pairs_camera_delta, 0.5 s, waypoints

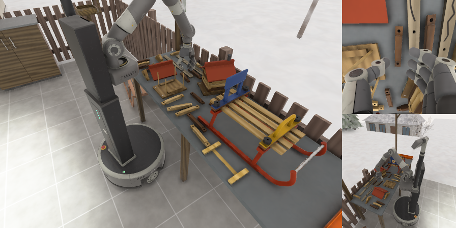R 120 -370 1472, 2 72 70, 92 -28 26, 41, tips 0 -33 176, 30 31 178, 0 31 178, -30 31 178. Base. Camera 867, -2 -72 -69

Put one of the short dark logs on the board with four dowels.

position x=-7 y=+44 z=+51 grip=-13 thumb thumb_x=+0 thumb_y=+11 thumb_z=-2 index index_x=+0 index_y=-6 index_z=+0 middle middle_x=+0 middle_y=-6 middle_z=+0 ring ring_x=+0 ring_y=-6 ring_z=+0
